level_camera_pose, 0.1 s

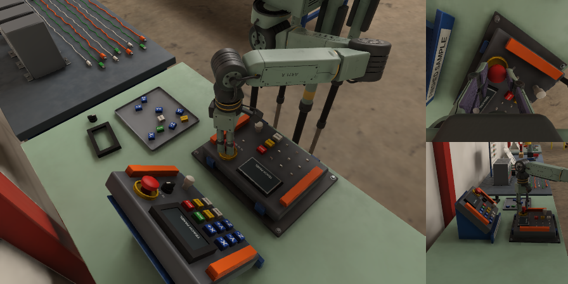R 22 615 504, 0 100 0, 33 0 95, 35. Base. Camera 716, -3 77 63, 100 3 0
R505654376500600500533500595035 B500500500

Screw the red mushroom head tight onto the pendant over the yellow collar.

R505655376500600500533500594000
